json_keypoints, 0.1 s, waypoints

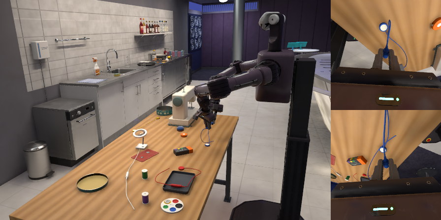R 402 1 938, 1 44 -90, -89 -41 -21, 13. L 403 103 939, -3 -42 -91, 85 -49 20, 13. Base. Camera 3 1638 1531, 39 -87 -29, -92 -40 -3
{"right": {"points": [401.7, -51.2, 1045.4, 416.9, 8.2, 941.0, 387.9, -5.3, 934.2]}, "left": {"points": [405.8, 153.6, 1047.7, 416.6, 94.8, 942.4, 388.5, 110.9, 935.7]}, "base": [0.0, 0.0, 0.000]}

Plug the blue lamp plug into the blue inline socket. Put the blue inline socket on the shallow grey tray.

{"right": {"points": [394.1, -43.7, 1045.7, 412.3, 12.0, 940.5, 393.7, 6.1, 936.1]}, "left": {"points": [398.5, 148.7, 1048.0, 413.0, 94.1, 941.6, 394.9, 101.4, 937.3]}, "base": [0.0, -0.1, 0.000]}
